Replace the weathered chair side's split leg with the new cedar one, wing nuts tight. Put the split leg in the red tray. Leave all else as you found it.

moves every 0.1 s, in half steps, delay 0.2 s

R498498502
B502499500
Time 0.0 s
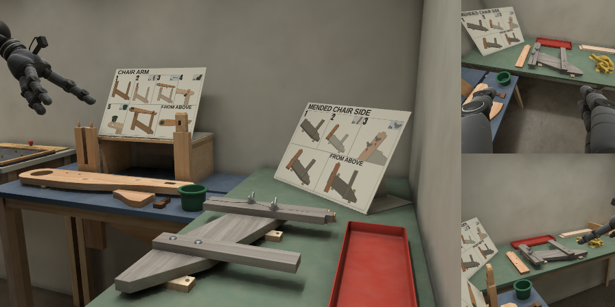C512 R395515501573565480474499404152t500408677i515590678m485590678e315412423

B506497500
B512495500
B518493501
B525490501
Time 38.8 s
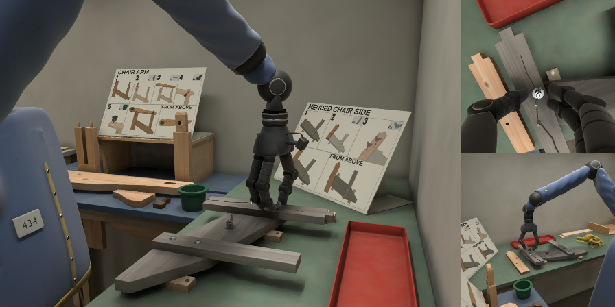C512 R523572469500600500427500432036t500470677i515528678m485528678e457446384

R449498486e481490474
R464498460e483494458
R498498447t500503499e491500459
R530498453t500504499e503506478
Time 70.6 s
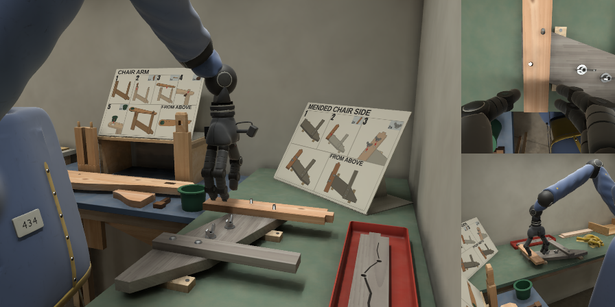C512 R495569483503600497459498409065t500455677i515543678m485543678e455445384

R501500444502586500500
R500500446502584500500e509524439
R501500444502584500500e505522442
R501502444502584502500e505524442
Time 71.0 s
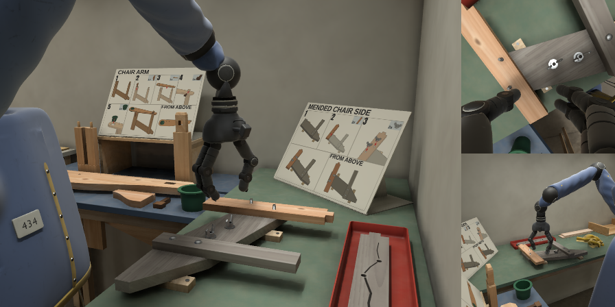C512 R496565470502600499411501455065t500455677i515543678m485543678e457450369

R500508450502578502500e506528446
R501512456500570502500e507528455
R499508476498540502500
R499500494498512500500
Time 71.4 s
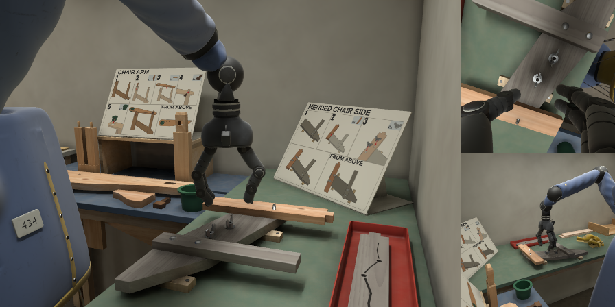C512 R497566457500600500401500516065t500455677i515543678m485543678e458455355

hold
R498498504500500500500
hold
hold
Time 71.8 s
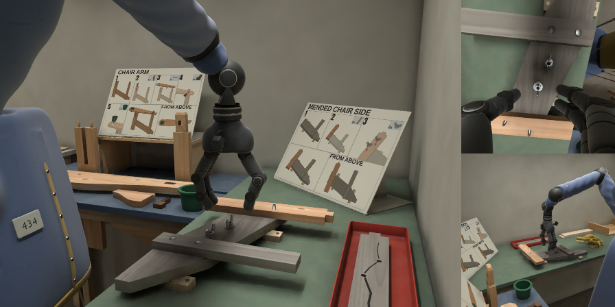C512 R497567454500600500406500534065t500455677i515543678m485543678e458457352

R500504502t500504500i500496500m500496500
R500512502t500505500i500495500m500495500
R500516502t500505500i500495500m500495500
R498514500t500505500i500495500m500495500
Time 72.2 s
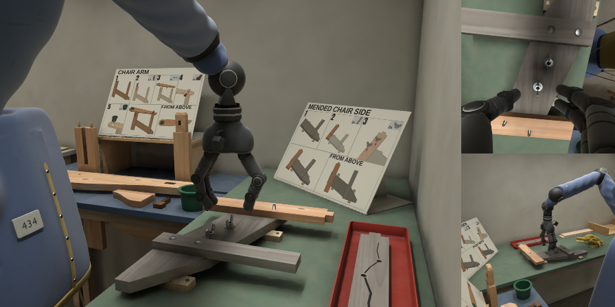C512 R497568454500600500406500534064t500456677i515543678m485542678e458457352

R498514500t500505500i500495500m500495500
R500514502t500505500i500495500m500495500
R500514502t500505500i500495500m500495500
R498514502500498500500t500505500i500495500m500495500
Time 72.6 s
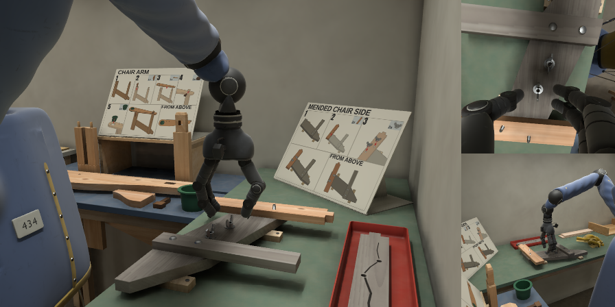C512 R497572453500600500406500534051t500462677i515536678m485536678e460459352

R498514502t500505500i500495500m500495500
R498514502t500505500i500495500m500495500
R498510502t500505500i500495500m500495500
R498506502t500505500i500495500m500495500
